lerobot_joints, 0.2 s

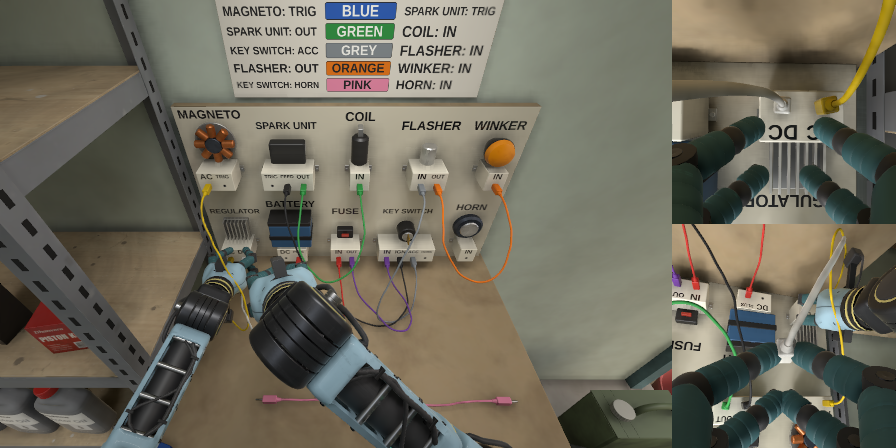R joints 24 -7 -54 119 -14 -96 -58, 451 89 1067, 74 27 -62, -34 94 0, 5, tips 18 -9 129, 19 12 129, -19 3 130, -19 -6 130. L joints 9 12 -13 91 -11 -32 -63, 648 227 909, 93 1 -37, -2 100 0, 30, tips 18 27 132, 19 -20 131, -19 -18 131, -19 19 131. Torso joints 752. Base. Head 0 41. Camera 139 0 1460, 75 0 -66, 0 -100 0
{"right_j1.pos": 24.2, "right_j2.pos": -7.2, "right_j3.pos": -54.0, "right_j4.pos": 118.8, "right_j5.pos": -14.5, "right_j6.pos": -95.9, "right_j7.pos": -58.4, "right_grip.pos": 4, "right_thumb_x.pos": 18.1, "right_thumb_y.pos": -8.8, "right_thumb_z.pos": 129.5, "right_index_x.pos": 18.6, "right_index_y.pos": 11.9, "right_index_z.pos": 129.5, "right_middle_x.pos": -18.6, "right_middle_y.pos": 3.2, "right_middle_z.pos": 129.6, "right_ring_x.pos": -18.6, "right_ring_y.pos": -5.5, "right_ring_z.pos": 129.9, "left_j1.pos": 9.4, "left_j2.pos": 12.0, "left_j3.pos": -13.0, "left_j4.pos": 91.2, "left_j5.pos": -11.1, "left_j6.pos": -32.2, "left_j7.pos": -63.2, "left_grip.pos": 27, "left_thumb_x.pos": 18.1, "left_thumb_y.pos": 26.5, "left_thumb_z.pos": 132.0, "left_index_x.pos": 18.6, "left_index_y.pos": -19.9, "left_index_z.pos": 131.3, "left_middle_x.pos": -18.6, "left_middle_y.pos": -18.0, "left_middle_z.pos": 131.0, "left_ring_x.pos": -18.6, "left_ring_y.pos": 18.8, "left_ring_z.pos": 131.3, "t1.pos": 751.5, "forward.pos": 0.0, "left.pos": 0.0, "turn_left.pos": 0.0, "pan.pos": 0.0, "tilt.pos": 40.9}

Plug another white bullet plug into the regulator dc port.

{"right_j1.pos": 24.1, "right_j2.pos": -7.2, "right_j3.pos": -54.1, "right_j4.pos": 119.0, "right_j5.pos": -14.6, "right_j6.pos": -96.0, "right_j7.pos": -58.3, "right_grip.pos": 0, "right_thumb_x.pos": 18.6, "right_thumb_y.pos": 22.3, "right_thumb_z.pos": 107.5, "right_index_x.pos": 19.6, "right_index_y.pos": -34.0, "right_index_z.pos": 84.5, "right_middle_x.pos": -18.6, "right_middle_y.pos": -39.6, "right_middle_z.pos": 83.7, "right_ring_x.pos": -18.6, "right_ring_y.pos": 38.4, "right_ring_z.pos": 83.9, "left_j1.pos": 3.0, "left_j2.pos": 18.8, "left_j3.pos": -13.0, "left_j4.pos": 111.8, "left_j5.pos": 0.3, "left_j6.pos": -56.1, "left_j7.pos": -67.2, "left_grip.pos": 29, "left_thumb_x.pos": 18.1, "left_thumb_y.pos": 27.0, "left_thumb_z.pos": 132.3, "left_index_x.pos": 18.6, "left_index_y.pos": -20.3, "left_index_z.pos": 131.0, "left_middle_x.pos": -18.6, "left_middle_y.pos": -19.4, "left_middle_z.pos": 130.9, "left_ring_x.pos": -18.6, "left_ring_y.pos": 19.2, "left_ring_z.pos": 131.3, "t1.pos": 751.8, "forward.pos": -0.1, "left.pos": 0.1, "turn_left.pos": 0.0, "pan.pos": 0.1, "tilt.pos": 40.8}
